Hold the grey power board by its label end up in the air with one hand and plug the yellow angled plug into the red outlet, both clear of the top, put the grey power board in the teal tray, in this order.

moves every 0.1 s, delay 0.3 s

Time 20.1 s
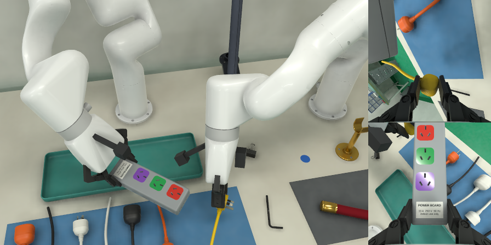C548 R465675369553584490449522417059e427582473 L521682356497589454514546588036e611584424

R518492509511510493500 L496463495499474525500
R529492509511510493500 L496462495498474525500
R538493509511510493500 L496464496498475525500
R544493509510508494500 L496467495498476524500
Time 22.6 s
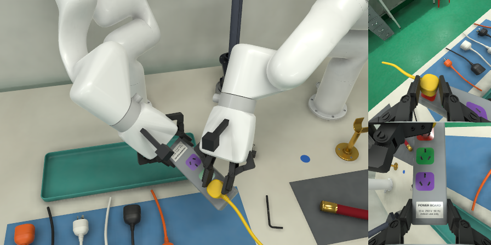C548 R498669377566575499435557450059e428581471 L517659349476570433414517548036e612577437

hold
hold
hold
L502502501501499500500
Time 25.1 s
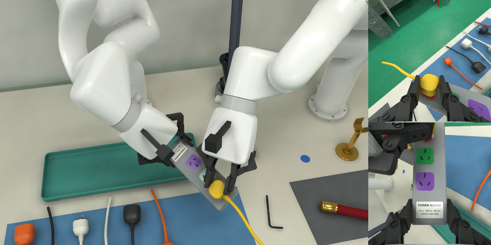C548 R498669377566575499435557450059e428580470 L518661349476571434414516548037e612577438

hold
hold
L501497502
L503494505500500501500
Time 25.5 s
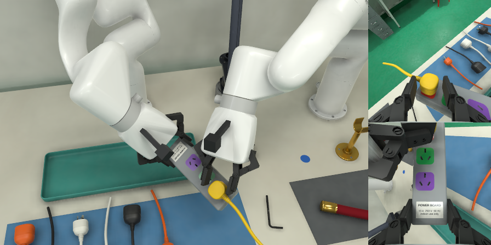C548 R498669377566575499435557450059e428581471 L518661350476571434414516548050e612577438

L504490510502498503500
L506490512505495507500
L506491511508491514500
L508496509513487520532
L508502506517483526500
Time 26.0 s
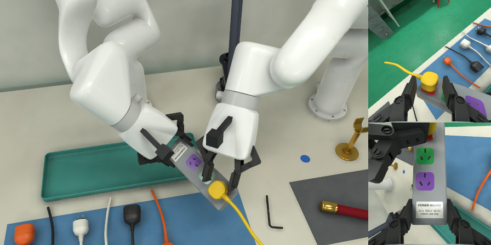C548 R498669377566575499435557450059e428580470 L519658352475571434413513547050e613575443

L508503503519481530500
L507506501516484525500
L505503500511488518500
L502504501509491514500
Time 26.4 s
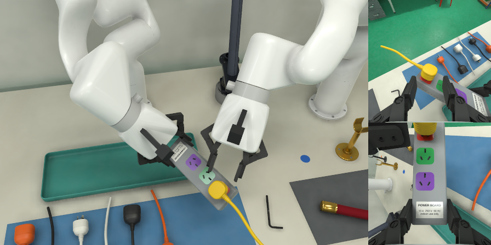C548 R498669377566575499435557450059e428580470 L522657356466574442406478528052e614574449

R500499500499500499500 L503503501508492514500
L503502500508492514500
L502502501507493512500
L503501500506494510500
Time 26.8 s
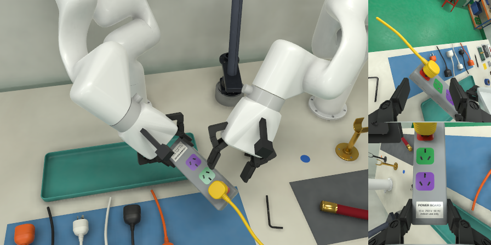C548 R498669377566575499435557450059e428580470 L524658356457573447412454509079e614574449

L505501500506494509500
L504502502506494509500
L504502503506495510500
L504501502505494510500
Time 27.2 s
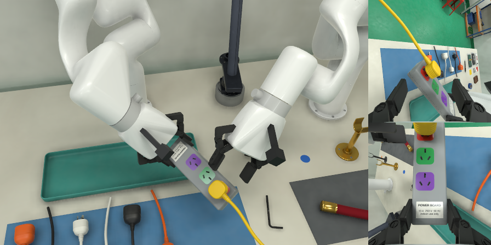C548 R498669377567575498435557450059e428581471 L525659355450570449421439493082e614574449

L503500501505493510500
L500503501509491513500
L502506497513487519500e538520444
L498510493513486520500e539531432
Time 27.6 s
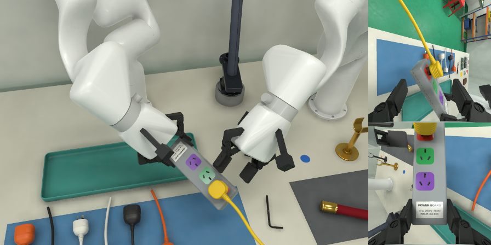C548 R498669377567575498435557450059e428581471 L526660356445568451430431483082e617575445

L492514492510489516500e525536437
L485516491506494510500e505530454
L485516489
L486513490
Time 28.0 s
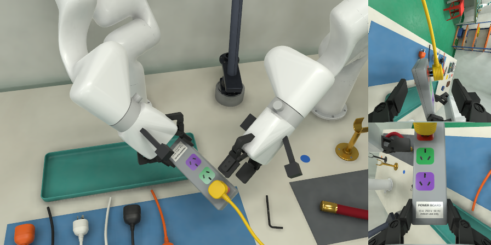C548 R498669377567575498435557450059e428581471 L526663355437561451454421461082e631585421

L490509493500500500460
L495505496500500500460
L498501499500500500460
L500500500500500500460
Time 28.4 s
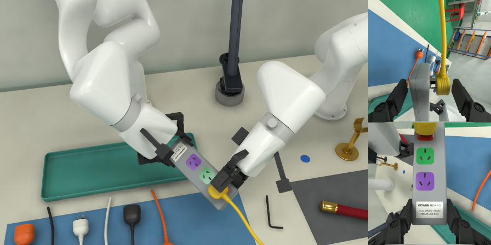C548 R498669377567575498435557450059e428581471 L520668351435559451460420456082e628591411

L501500500500500500460
L501501501500500500460
L501501501500500500460
L500501501499500501460
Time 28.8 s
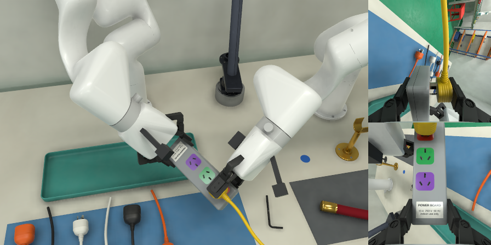C548 R498669377567575499435557450059e428581471 L520669350435559451460420456064e628592411

L501502501498500502460
L501502501498499502460
L500501501498499502460
L499500500498499502460
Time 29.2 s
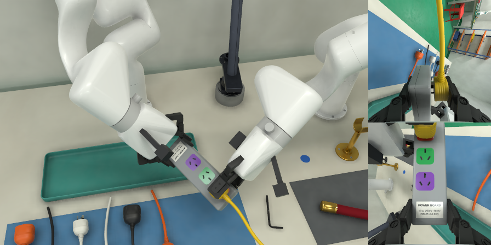C548 R498669377566575499435557450059e428581471 L520670350435557451461419457054e630594409

L500500500499500502460
L499500499499500501460
hold
hold
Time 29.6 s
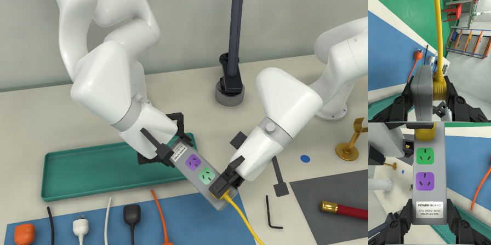C548 R498669377565576498434556450059e428581471 L521670351434555449462417459050e631596407

L500500500
hold
hold
hold
hold
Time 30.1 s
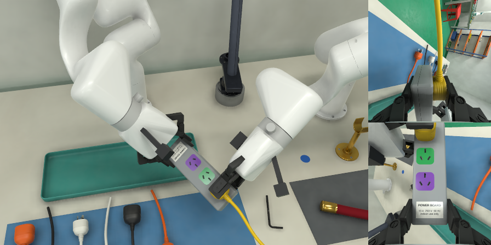C548 R498669377566575498434556450059e428581471 L521670351434555449462417459050e631596407

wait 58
L499500500500500501524
hold
hold
L501500499499500500500
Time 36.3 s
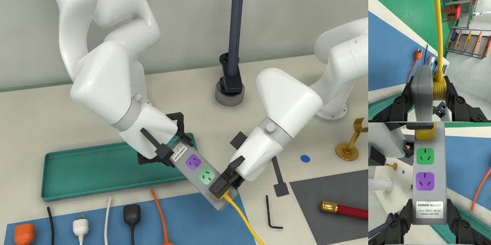C548 R498669377566575498434556450059e428581471 L520670351434555449463417459050e631596407

hold
hold
L502498501
L505496503
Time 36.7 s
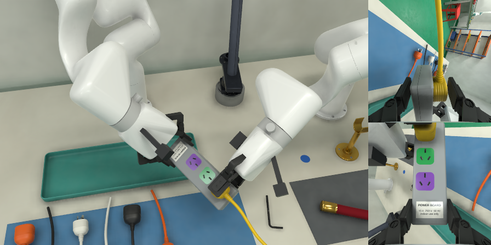C548 R498669377567574498435557450059e428581471 L520670351433555449463417459072e631597406

L510492507
L516487512
R495500501499498500500 L524483516501499498500
R487502502497495500500 L533481519502498495500
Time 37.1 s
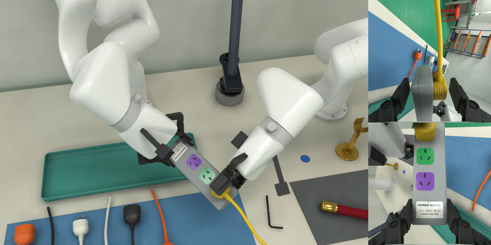C548 R498669377567575498435557450059e428581471 L521669351433554449463417459074e632596407

R482504503495494500500 L534485518503498494500
R484504503495494500500e494504505 L527493512503498494500
R487503504496494501500e495503504 L518498507503498495500
R488501502496495501500e496503503 L512498505502498495500
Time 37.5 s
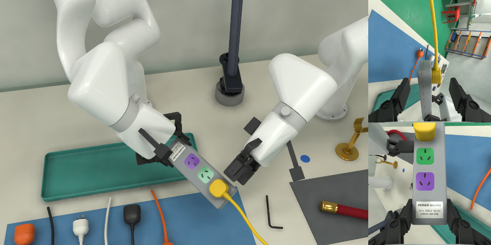C548 R496669378566575500436556447059e428581471 L530663357436557448462418458074e639588419

R488502502497495501500e497502504 L513498504502498495500
R488503502497496500500 L512498504502499496500
R488503502497496500500 L514500502502498496500e489491526
R488502503496495500500 L516500501501498495500e488493518
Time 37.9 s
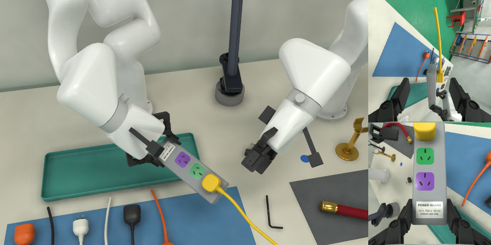C548 R489671379565576501441552438059e426582473 L540661361442563448457423454074e638578438

R485503504496493501500 L514498504502498495500e493497507
R469507506492487502500 L525497509504496491500e512507483
R450512510487480502500 L536500516507494486500
R438515513485476502500 L542503516508494484500
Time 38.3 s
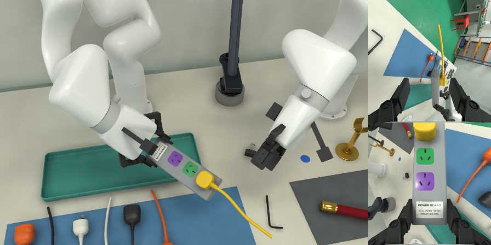C548 R484672380565576502445549432059e425583475 L546660362447567448453426451074e635576445

R437516514484475503500 L533501513507496487500
R437515513484475504500 L521500507505497491500
R437516513484474504500 L511501503503498495500
R437516513485475504500 L504501501
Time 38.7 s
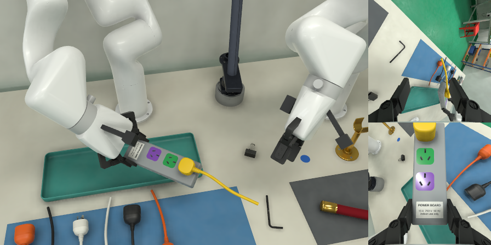C548 R465677384561579506466534412059e423585478 L559659367462578450446438443074e644580436

R441518512486476503500e488509503
R450522510488480503500e487509500
R462527508491484502500e487507495
R477533506494490501500e487505490
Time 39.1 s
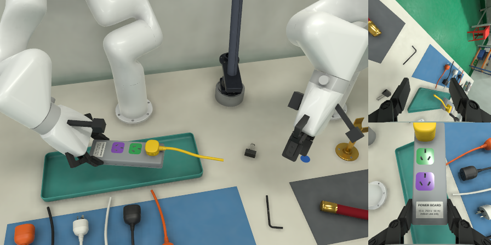C548 R440684390554584509498512401059e420588481 L563659369468582452444443440074e645581435

R487536503496495501500e486505486
R497535501e486505485
R500531500
R501523500
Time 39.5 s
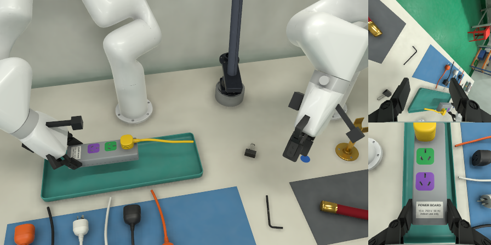C548 R426693392551586509517501401059e416590479 L563659369468582452444443440074e645581435

R501516500
R501509499
R501504500
hold
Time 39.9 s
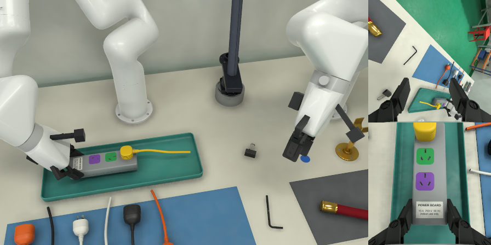C548 R425706393550586509518500402059e411592473 L563659369468582452444443440074e645581435

R499501500500500500500
hold
hold
hold
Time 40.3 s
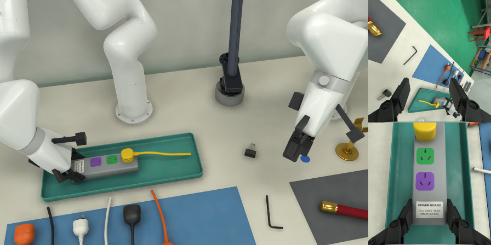C548 R425708392550586509518500402059e409593472 L563659369468582452444443440074e645581435

R500499500
hold
hold
R500500500
R500501500500500500514
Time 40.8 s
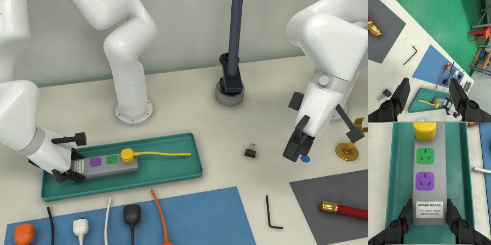C548 R425708392550586509518500402059e409593472 L563659369468582452444443440074e645581435

hold
R500500500
hold
hold
hold
